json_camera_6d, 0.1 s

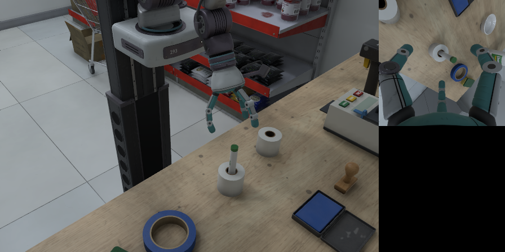R 110 -11 767, 26 95 20, -46 30 -83, 105, tips 0 -60 123, 51 30 123, -51 30 123. Camera 627, 0 -79 -61
{"arm": {"position": [0.110, -0.011, 0.767], "rotation": [0.848, -0.124, -0.515, -0.462, 0.302, -0.834], "gripper": 0.105, "thumb": [0.000, -0.060, 0.123], "index": [0.051, 0.030, 0.123], "middle": [-0.051, 0.030, 0.123]}}

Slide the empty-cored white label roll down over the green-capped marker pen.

{"arm": {"position": [0.156, -0.015, 0.811], "rotation": [0.859, -0.271, -0.433, -0.350, 0.306, -0.885], "gripper": 0.106, "thumb": [0.000, -0.060, 0.123], "index": [0.052, 0.030, 0.123], "middle": [-0.052, 0.030, 0.123]}}
